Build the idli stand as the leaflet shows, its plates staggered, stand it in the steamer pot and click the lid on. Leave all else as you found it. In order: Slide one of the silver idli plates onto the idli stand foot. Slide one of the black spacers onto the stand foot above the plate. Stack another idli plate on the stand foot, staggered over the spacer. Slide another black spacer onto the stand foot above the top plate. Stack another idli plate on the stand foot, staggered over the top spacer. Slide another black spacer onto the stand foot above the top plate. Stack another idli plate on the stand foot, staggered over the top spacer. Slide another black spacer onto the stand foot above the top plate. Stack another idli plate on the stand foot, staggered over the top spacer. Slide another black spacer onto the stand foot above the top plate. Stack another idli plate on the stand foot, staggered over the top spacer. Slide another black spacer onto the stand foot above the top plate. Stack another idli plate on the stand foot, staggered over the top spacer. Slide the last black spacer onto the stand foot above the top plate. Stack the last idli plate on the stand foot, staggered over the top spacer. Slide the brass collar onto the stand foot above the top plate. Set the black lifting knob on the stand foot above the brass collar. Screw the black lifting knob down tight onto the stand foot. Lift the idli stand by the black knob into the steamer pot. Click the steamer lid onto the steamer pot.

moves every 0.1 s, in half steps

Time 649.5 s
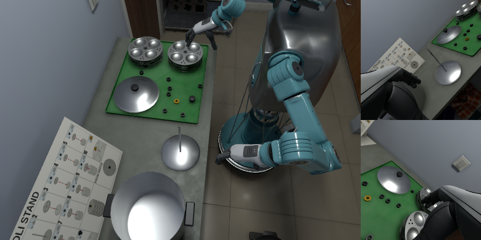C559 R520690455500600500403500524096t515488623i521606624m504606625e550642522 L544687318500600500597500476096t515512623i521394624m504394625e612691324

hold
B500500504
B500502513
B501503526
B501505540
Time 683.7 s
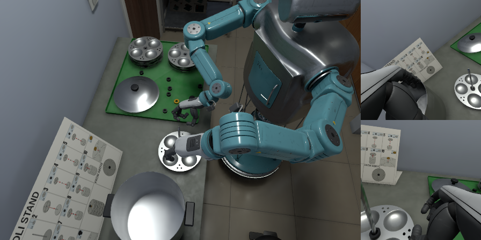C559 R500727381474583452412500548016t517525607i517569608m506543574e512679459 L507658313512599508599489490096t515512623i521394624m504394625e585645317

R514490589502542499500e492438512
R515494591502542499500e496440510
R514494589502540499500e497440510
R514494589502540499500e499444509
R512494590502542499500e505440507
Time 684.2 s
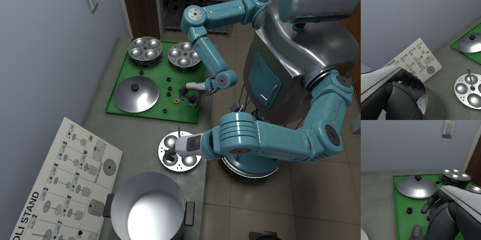C559 R503725405458583464435501576016t517525607i517569608m506543574e511663462 L507658313512599508599489490096t515512623i521394624m504394625e584645317

R512494590502542499500e506436510
R515492591502542499500e510436509
R515494591502542499500e505452517
R512494590502542499500e500474526
R512494590501540497500e495486536
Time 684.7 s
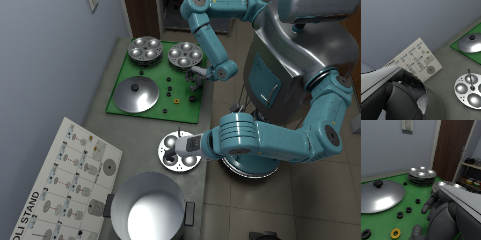C559 R506723429448584482467500594016t517525607i517569608m506543574e512650467 L507658313512599508599489490096t515512623i521394624m504394625e584645317

R514494589502540499500e501472534 Le500498500
R513494587502540499500e509458527
R511492586502542499500e506462536
R512492588500542500500e499478552
R512496590500540500500
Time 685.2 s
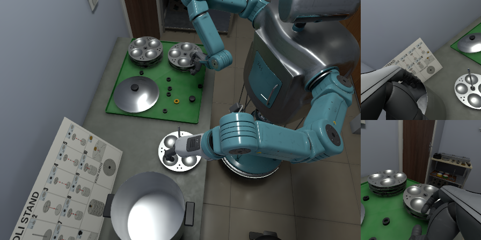C559 R509721454445584501503500600016t517525607i517569608m506543574e512643478 L507658313512599508599489490096t515512623i521394624m504394625e585645317

R512496588502540499500
R511494586502540499500
R510504584500540500500
R511518580500538500500
R508530568502534499500
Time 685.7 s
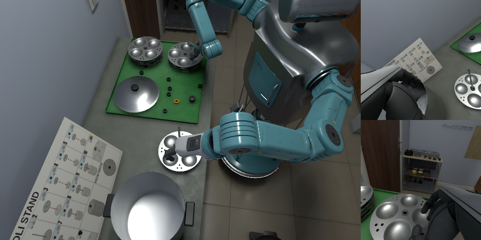C559 R512722477450584520538501592016t517525607i517569608m506543574e512644497 L507658313512599508599489490096t515512623i521394624m504394625e585645317

R506534553502530499500e497532546
R505526535500520500500e498530533
R502512516e500514515
R500502504500502500500
hold
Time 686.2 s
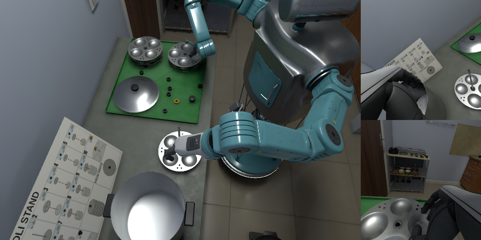C559 R513728486454584528552500585016t517525607i517569608m506543574e511649504 L507658313511599508599489490096t515512623i521394624m504394625e585644317

hold
R499500498
hold
R499498498
hold
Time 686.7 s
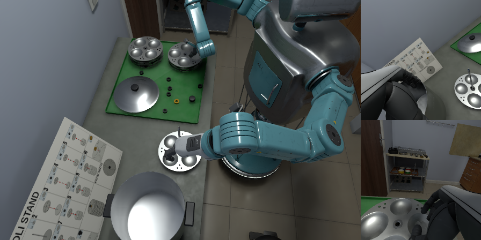C559 R513728486454584528552500585016t517525607i517569608m506543574e511649504 L507658313512599508599489490096t515512623i521394624m504394625e585644317

hold
hold
R478514515
R455530529
R449538534
